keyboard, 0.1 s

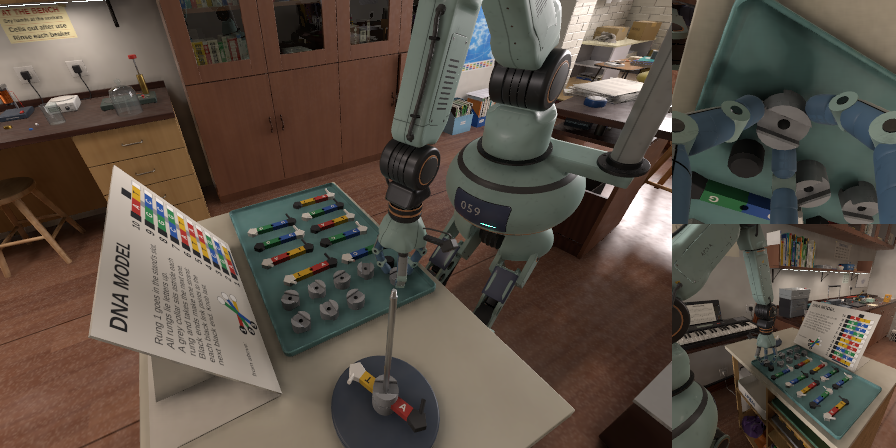R 107 492 483, -1 100 0, -91 0 -42, 32, tips 0 -23 147, 21 12 147, -21 12 147. Base. Camera 520, -3 60 80, 100 5 0

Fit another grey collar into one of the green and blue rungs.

> r1 x16
